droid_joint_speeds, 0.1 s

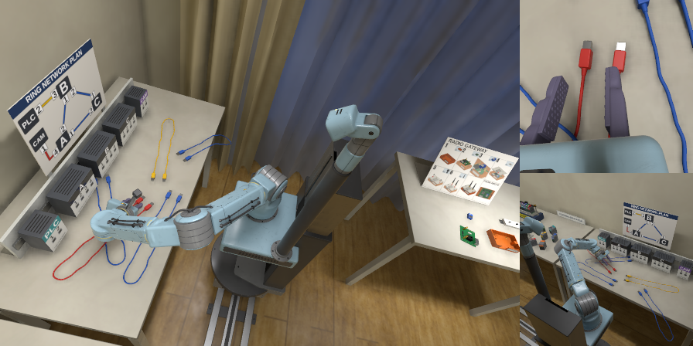R joints -62 68 -53 88 -21 84 -87, 527 156 70, -13 -80 -58, -99 16 0, 40. Torso joints 485. Base. Camera 195 690 1105, -8 -63 -77, -96 -15 22

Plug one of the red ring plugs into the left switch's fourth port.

[0.19, 0.13, 0.07, 0.09, 0.12, -0.38, 0.13, 0.48, 0.000, 0.000, 0.000, 0.00]
